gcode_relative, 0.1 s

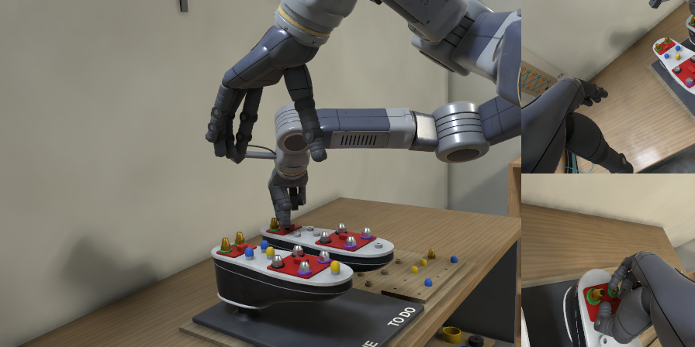R 657 -76 154, -1 -1 -100, 73 -68 0, 10, tips 18 29 107, 17 65 108, 6 44 75, -10 40 66, -21 39 60. L 390 265 382, 0 0 -100, -100 0 0, 96, tips 15 12 123, 21 -106 124, 4 -106 125, -13 -107 122, -28 -104 102. Base. Camera 2 746 482, 64 -74 -20, -77 -64 -6

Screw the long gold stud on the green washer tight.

T1 G91 G1 X4.5 Y7.7 Z-0.8 A0.0 B0.0 C0.0 S10.2
